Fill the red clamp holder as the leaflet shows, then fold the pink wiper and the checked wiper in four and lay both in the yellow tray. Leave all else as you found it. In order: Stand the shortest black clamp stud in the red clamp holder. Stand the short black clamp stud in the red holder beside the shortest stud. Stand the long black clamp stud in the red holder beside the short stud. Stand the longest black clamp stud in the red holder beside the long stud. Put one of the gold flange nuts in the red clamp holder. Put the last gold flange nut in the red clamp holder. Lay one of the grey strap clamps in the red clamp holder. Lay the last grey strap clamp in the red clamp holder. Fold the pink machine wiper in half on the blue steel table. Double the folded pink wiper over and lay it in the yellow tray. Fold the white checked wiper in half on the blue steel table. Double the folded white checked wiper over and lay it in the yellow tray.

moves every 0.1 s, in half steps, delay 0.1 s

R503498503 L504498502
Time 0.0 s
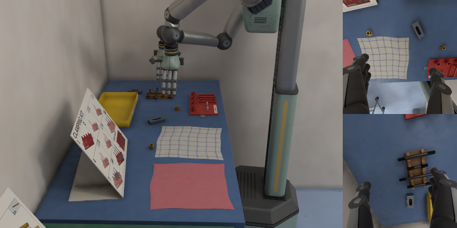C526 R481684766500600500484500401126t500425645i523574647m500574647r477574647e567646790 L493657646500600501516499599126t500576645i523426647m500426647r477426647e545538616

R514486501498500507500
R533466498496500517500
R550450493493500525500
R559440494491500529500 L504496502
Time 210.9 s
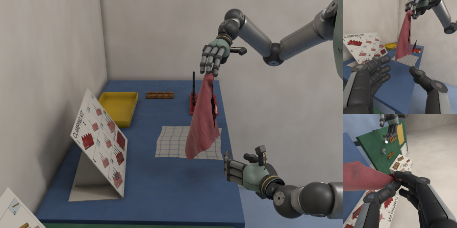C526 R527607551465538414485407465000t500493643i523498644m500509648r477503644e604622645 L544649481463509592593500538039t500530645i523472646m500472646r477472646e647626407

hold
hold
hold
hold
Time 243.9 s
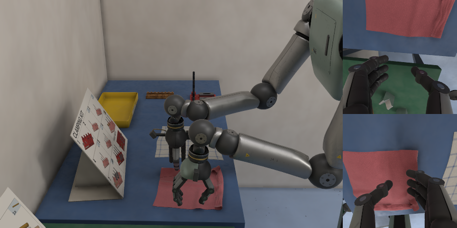C526 R498695550501600501504499600030t500475645i523522647m500523646r477523647e582641577 L509689488487599500599513495049t500534645i523467646m500467647r477467647e606654475

hold
hold
hold
hold
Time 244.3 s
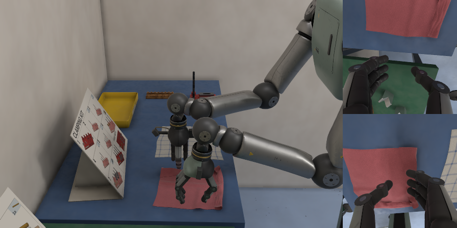C526 R501693550500600502504498600030t500475645i523522647m500523646r477523647e582641578 L512687488486599500599514495049t500534645i523467646m500467647r477467647e606655474

hold
hold
hold
hold
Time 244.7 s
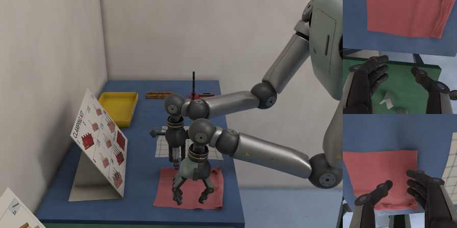C526 R499694550501600501504499600030t500475645i523522647m500523646r477523647e581641577 L510688488486599500599514495049t500534645i523467646m500467647r477467647e605655475

hold
R500516503
R498536504
R501544504
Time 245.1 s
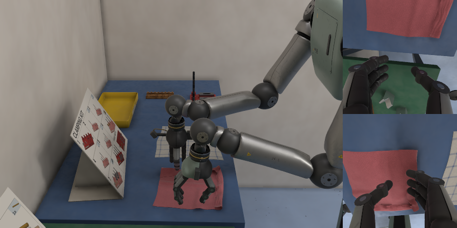C526 R499697550501600502504498600030t500475645i523522647m500523646r477523647e582641577 L511688488486599500599514495049t500534645i523467646m500467647r477467647e605655475

R504542505
R502536506
R502528506500500503500
R503514503
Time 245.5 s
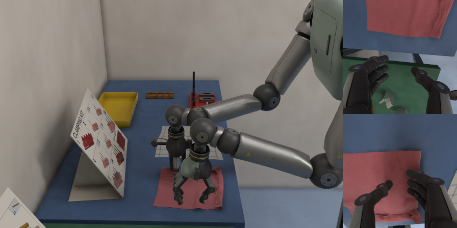C526 R499706551501600501504499600030t500475645i523522647m500523646r477523647e583641574 L510688488486599500599514495049t500534645i523467646m500467647r477467647e605655475

hold
hold
R501498502
R501502502
hold
